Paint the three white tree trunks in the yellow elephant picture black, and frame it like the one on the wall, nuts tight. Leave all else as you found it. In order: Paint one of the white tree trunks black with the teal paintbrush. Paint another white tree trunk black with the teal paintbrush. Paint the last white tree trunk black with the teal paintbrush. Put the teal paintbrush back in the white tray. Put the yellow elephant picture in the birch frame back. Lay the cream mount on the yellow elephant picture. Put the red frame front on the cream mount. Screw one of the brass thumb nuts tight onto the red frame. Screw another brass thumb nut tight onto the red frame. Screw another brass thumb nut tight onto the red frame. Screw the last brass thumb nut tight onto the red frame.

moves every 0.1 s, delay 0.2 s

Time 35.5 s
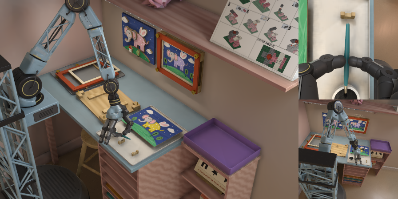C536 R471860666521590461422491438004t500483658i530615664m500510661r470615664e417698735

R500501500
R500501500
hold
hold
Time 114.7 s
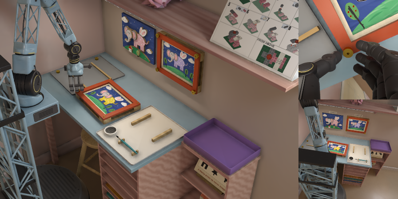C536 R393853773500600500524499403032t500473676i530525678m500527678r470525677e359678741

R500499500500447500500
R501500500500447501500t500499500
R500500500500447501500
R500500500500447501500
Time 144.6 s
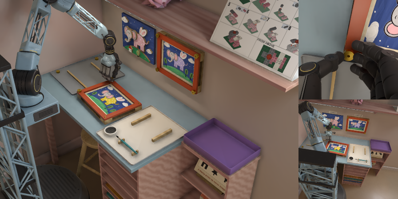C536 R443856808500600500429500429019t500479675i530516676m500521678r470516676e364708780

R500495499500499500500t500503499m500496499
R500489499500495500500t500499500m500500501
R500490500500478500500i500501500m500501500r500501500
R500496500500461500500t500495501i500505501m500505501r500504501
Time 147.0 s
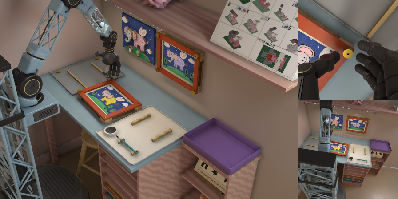C536 R443853808501600500526500597035t500470676i530528678m500528678r470528678e401695747

R500499500500449500500
R500500499500449500500
R500500499500450500500
R500501500500450501500
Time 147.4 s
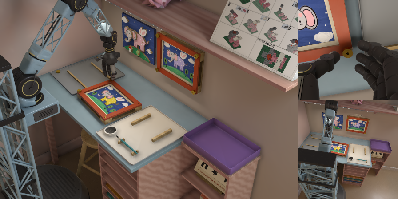C536 R442853809501600500451500587035t500470676i530528678m500528678r470528678e410696741

R500500500500449501500
R500500500500449500500
R500500500501449500500
R499500500500450500500
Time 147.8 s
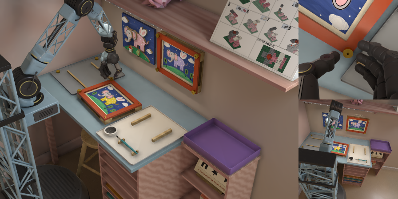C536 R443853809500600500404500529035t500470676i530528678m500528678r470528678e418699734

R500500499500451500500
R500503500500455501500
R501509500500467501500
R500513500500480500500
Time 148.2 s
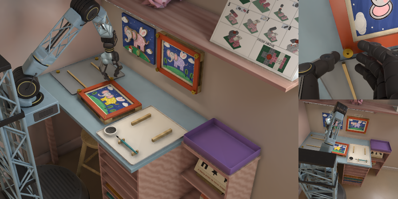C536 R442853809500600500410500456035t500470676i530528678m500528678r470528678e427703728

R499509500
R499503500500498500500
hold
hold
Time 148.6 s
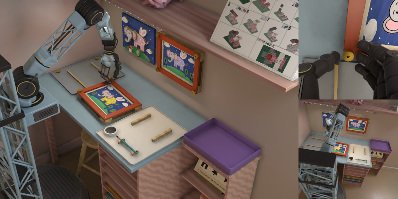C536 R442857809500600500425500434035t500470676i530528678m500528678r470528678e432708726

R500499500500501500500t500502500i500498500m500497500r500498500
R501499499500502500500t500505500i500494500m500494500r500494500
R501500499500505500500t500509500i500495500r500495500
R500500500500511500500t500504500i500495500m500494500r500495500
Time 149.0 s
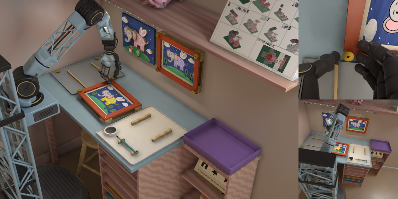C536 R442857809500600500424500435033t500471676i530527678m500526678r470527678e432708726

R499500500500526500500t500504500i500495500m500495500r500495500
R499500501500541500500t500499500i500499500m500499499r500499500
R500500500500548500500t500504499m500498499
R500500500500549499500t500507497i500499499m500496498r500499499
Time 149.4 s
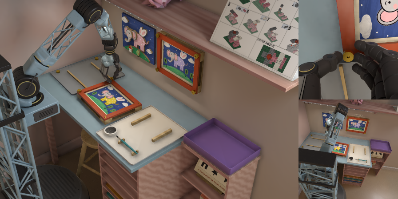C536 R442857809500600500409500459022t500476676i530521678m500521679r470520678e430706728

R500500500500550499500t500510497i500497499m500494499r500497499
R499499501500551500500i500497499m500494498
R499499500500551500500
R499499501500551500500i500498499m500493498r500498499
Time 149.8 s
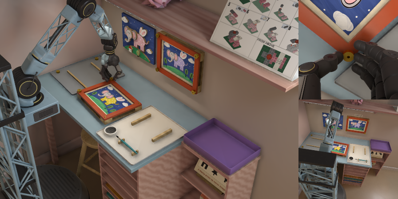C536 R443857809500600500405500532021t500477675i530519677m500522678r470519677e421702735

R499499501500551500500
R500500501500552500500
R500500501500552500500t500508497i500499500r500499500
R500499501500553500500
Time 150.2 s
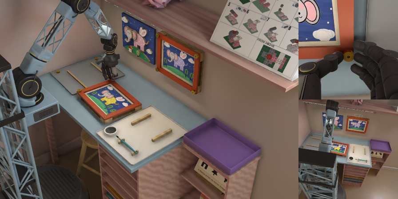C536 R443857808500600500455500589021t500478675i530517676m500522678r470517676e413699741

R500499501500554500500
R500500501500554500500
R500500500499554500500
R501499500499554500500
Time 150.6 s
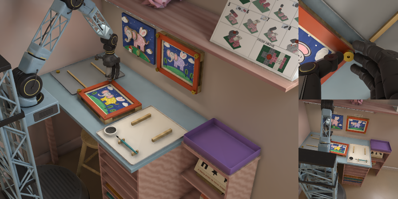C536 R443857808500600500533500594021t500478675i530517676m500522678r470517676e404697748

R501500501500554499500
R501500500500554499500
R500499500500553500500
R500500500500552500500
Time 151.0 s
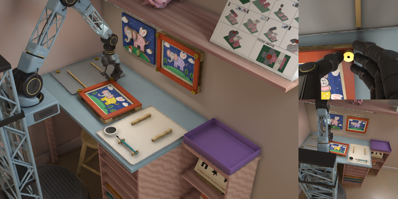C536 R443857808500600500591500541021t500478675i530517676m500522678r470517676e395697755

R500500499500552500500m500492497
R500499499499552500500
R500500499499552500500
R500500499500551500500
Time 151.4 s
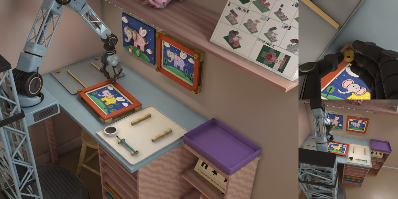C536 R443857808500600500593500463021t500478675i530517676m500522678r470517676e387698762

R500499499500551500500m500492498
R500499499499550500500
R499500499499550499500
R499500499500549499500
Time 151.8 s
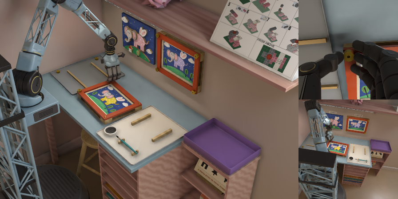C536 R443857808500600500541500409021t500478675i530517676m500522678r470517676e378701769

R499499499500549500500e478512518
R500500499500549500500t500508498
R500500500499549500500
R500500500500540500500m500491497
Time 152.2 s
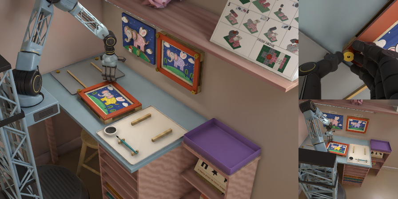C536 R443857808500600500468500405020t500478675i530517676m500522679r470517676e369705776

R500500500500520500500i500499500r500499500
R499500499500505500500
Rt500508497
hold
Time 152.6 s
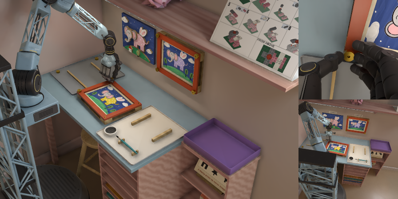C536 R443857808500600500429500429020t500479676i530516676m500522679r470516676e363710782

R499496500t500505498m500495498
R499489499500498500500t500501500m500499500
R500486499500488500500t500499500i500501500m500501500r500501500
R500492499500470500500i500502500r500502500
R501498500500457500500t500494501i500507501m500505500r500507501
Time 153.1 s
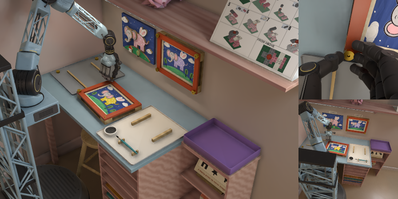C536 R443855808500600500430500429018t500480675i530516676m500521678r470516676e362708781

R501500500500452500500t500491500i500510501m500507499r500511501
R500499500500451500500t500492500i500509501m500505499r500509501
R500500500500450500500t500495500i500506501r500506501
R500500500500450500500
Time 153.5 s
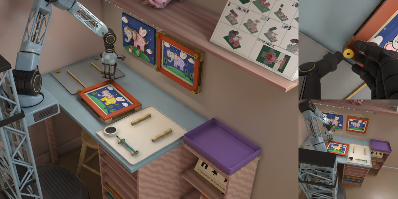C536 R443853808500600500479500402028t500475676i530522677m500526678r470522677e368703775

R500500500500449500500
R500499500500449501500
R500499499500449501500
R500500499500449500500
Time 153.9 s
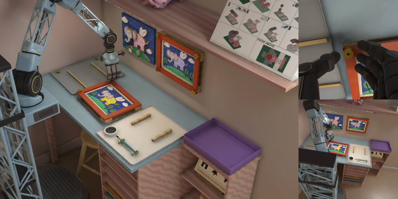C536 R443853808501600499552499415035t500470676i530527678m500528678r470527678e376699768

R500500500501449500500
R500500500500450501500
R501500500500450501500
R500499500500449500500
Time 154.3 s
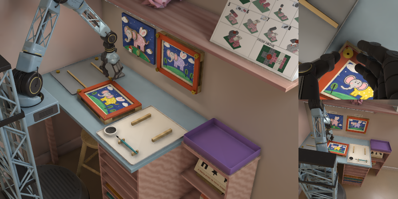C536 R443853808501600500597499476035t500470676i530527678m500529678r470528678e385696761

R500499500500449500500
R500500500500449500500
R500501500500449501500
R500500500500450501500
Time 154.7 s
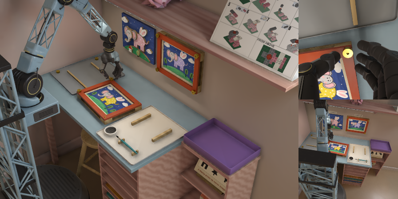C536 R443853808501600499587500550035t500470676i530527678m500529678r470528678e393695754

R500500500501450501500
R500500500501449500500
R500500499500449500500
R499500500500449500500
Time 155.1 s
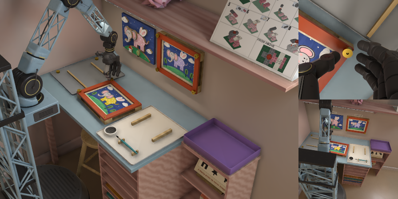C536 R443853809500600500528500596035t500470676i530527678m500529678r470528678e401695748

R500500500500450500500
R500499499500450500500
R500499500500449501500
R500500500500449501500
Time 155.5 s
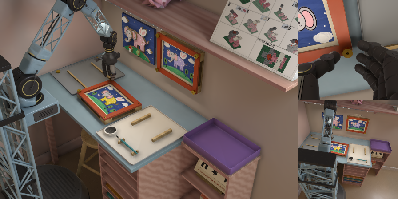C536 R442853809501600500453500588035t500470676i530527678m500529678r470528678e409696741

R501501500500449500500
R500500499500449500500
R499500499500450500500
R500501500500450500500
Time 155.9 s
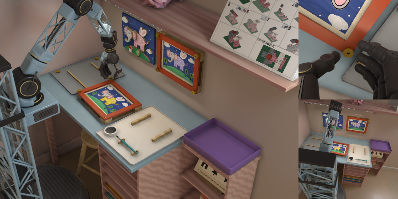C536 R442853809500600500405500531035t500470676i530527678m500529678r470528678e418699734

R500500500500451500500
R500505500500460500500
R500512500500473501500
R500513500500485501500
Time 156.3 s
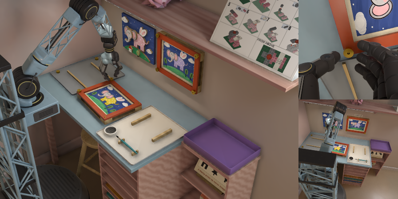C536 R442853809500600500410500457035t500470676i530527678m500529678r470528678e426703728

R500506500
hold
hold
hold
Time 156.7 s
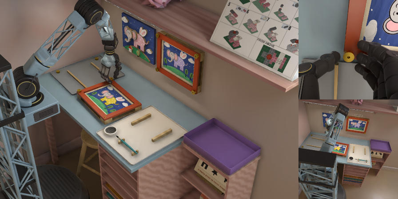C536 R442857808500600500425500434035t500470676i530527678m500529678r470528678e431707727

Rt500504500i500496500m500497500r500496500
R499501500500501500500t500505500i500495500m500494500r500495500
R499501500500505500500i500495500m500491500r500495500
R500500500500511500500t500505500i500495500m500496500r500495500
